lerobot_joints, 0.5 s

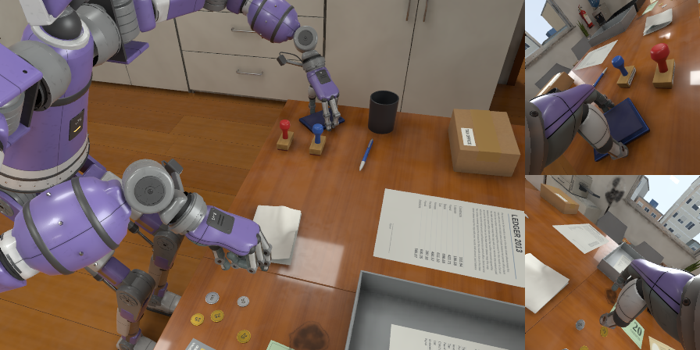R joints 85 65 -53 118 52 -66 41, 541 -235 883, 7 2 -100, 98 18 7, 33, tips 15 13 125, 15 80 125, 6 43 74, -10 40 66. L joints 119 71 -116 78 133 -37 -63, 531 399 764, 0 0 -100, -73 68 -1, 78, tips 16 -3 125, 24 -98 127, 6 -94 125, -10 -40 61. Torso joints 346. Camera 751 -635 1465, -29 70 -65, 95 32 -7
{"right_j1.pos": 85.0, "right_j2.pos": 64.6, "right_j3.pos": -53.3, "right_j4.pos": 118.3, "right_j5.pos": 52.0, "right_j6.pos": -66.4, "right_j7.pos": 41.0, "right_grip.pos": 34, "right_thumb_x.pos": 14.6, "right_thumb_y.pos": 13.5, "right_thumb_z.pos": 124.8, "right_index_x.pos": 15.0, "right_index_y.pos": 79.8, "right_index_z.pos": 125.4, "right_middle_x.pos": 6.4, "right_middle_y.pos": 43.4, "right_middle_z.pos": 74.1, "right_ring_x.pos": -10.0, "right_ring_y.pos": 40.0, "right_ring_z.pos": 65.7, "left_j1.pos": 119.3, "left_j2.pos": 70.9, "left_j3.pos": -115.6, "left_j4.pos": 77.8, "left_j5.pos": 133.1, "left_j6.pos": -37.1, "left_j7.pos": -63.0, "left_grip.pos": 81, "left_thumb_x.pos": 15.8, "left_thumb_y.pos": -3.5, "left_thumb_z.pos": 124.8, "left_index_x.pos": 23.6, "left_index_y.pos": -98.4, "left_index_z.pos": 126.6, "left_middle_x.pos": 6.3, "left_middle_y.pos": -94.4, "left_middle_z.pos": 125.2, "left_ring_x.pos": -10.0, "left_ring_y.pos": -40.3, "left_ring_z.pos": 61.1, "t1.pos": 346.4}

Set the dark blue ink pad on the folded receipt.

{"right_j1.pos": 84.9, "right_j2.pos": 64.6, "right_j3.pos": -53.4, "right_j4.pos": 118.3, "right_j5.pos": 51.9, "right_j6.pos": -66.3, "right_j7.pos": 41.0, "right_grip.pos": 35, "right_thumb_x.pos": 14.7, "right_thumb_y.pos": 13.4, "right_thumb_z.pos": 124.8, "right_index_x.pos": 15.0, "right_index_y.pos": 80.0, "right_index_z.pos": 125.4, "right_middle_x.pos": 6.3, "right_middle_y.pos": 43.3, "right_middle_z.pos": 74.1, "right_ring_x.pos": -10.0, "right_ring_y.pos": 40.3, "right_ring_z.pos": 65.5, "left_j1.pos": 123.4, "left_j2.pos": 71.7, "left_j3.pos": -118.3, "left_j4.pos": 79.3, "left_j5.pos": 132.4, "left_j6.pos": -38.0, "left_j7.pos": -61.3, "left_grip.pos": 66, "left_thumb_x.pos": 15.5, "left_thumb_y.pos": -11.1, "left_thumb_z.pos": 124.9, "left_index_x.pos": 23.6, "left_index_y.pos": -98.2, "left_index_z.pos": 126.8, "left_middle_x.pos": 6.3, "left_middle_y.pos": -87.4, "left_middle_z.pos": 125.1, "left_ring_x.pos": -10.0, "left_ring_y.pos": -41.6, "left_ring_z.pos": 56.2, "t1.pos": 347.3}
